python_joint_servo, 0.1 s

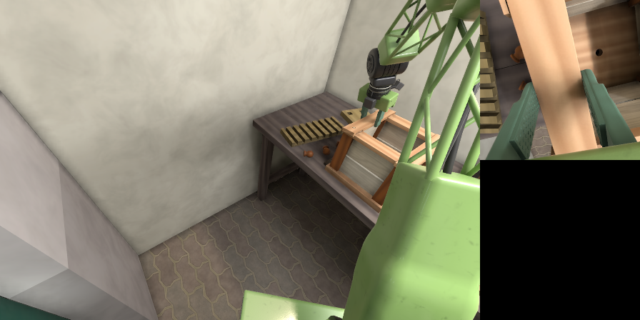R joints 9 29 109 -19 36 52, 793 -166 223, 11 -21 -97, -73 -68 7, 46. Torso joints 561. Base. Camera 19 208 724, 69 12 -71, 17 -99 0
arm.servo_j([0.161, 0.500, 1.897, -0.328, 0.630, 0.912])
arm.gripper.move(0.046)
torso.move(0.561)
base.move(0.000, 0.000, 0.000)

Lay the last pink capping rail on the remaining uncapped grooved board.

arm.servo_j([0.165, 0.502, 1.904, -0.306, 0.606, 0.897])
arm.gripper.move(0.032)
